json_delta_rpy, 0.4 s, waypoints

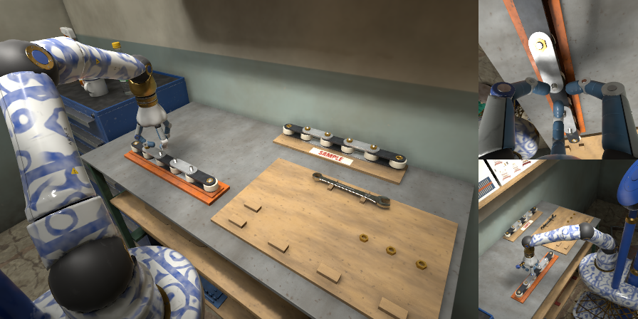R 430 356 85, 1 1 -100, 70 -72 0, 27, tips 0 -22 132, 19 10 133, -18 11 133. Base. Camera 29 -342 542, 61 54 -58, 63 -78 -7

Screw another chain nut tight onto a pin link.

{"arm": {"position": {"x": 16.1, "y": -143.4, "z": 0.3}, "rotation": {"roll": -0.6, "pitch": 0.0, "yaw": 23.2}, "thumb": {"thumb_x": 0.0, "thumb_y": 0.1, "thumb_z": 0.0}, "index": {"index_x": 0.8, "index_y": 0.4, "index_z": 0.0}, "middle": {"middle_x": -0.1, "middle_y": 0.0, "middle_z": 0.0}}, "base": {"forward": 0.0, "left": 0.1, "turn_left": 0.0}}
